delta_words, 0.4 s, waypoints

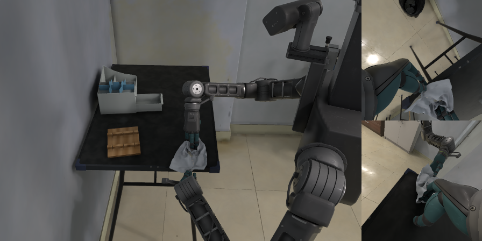R 75 939 1075, 4 100 5, -10 6 -99, 51, tips 15 14 124, 24 80 126, 7 80 126, -10 40 66. L 40 947 884, 10 10 99, 1 -99 10, 0, tips 16 -43 125, 22 -54 127, 4 -44 123, -12 -47 122. Base. Camera 1737, 1 61 79, 100 -2 0

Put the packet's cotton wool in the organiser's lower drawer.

R right 1 up 4 away 3 tipaway 0 close 6t500502500i500498500m500497500r500500500 L near 1t506455471i496530485m501509494r500500500 B500500500
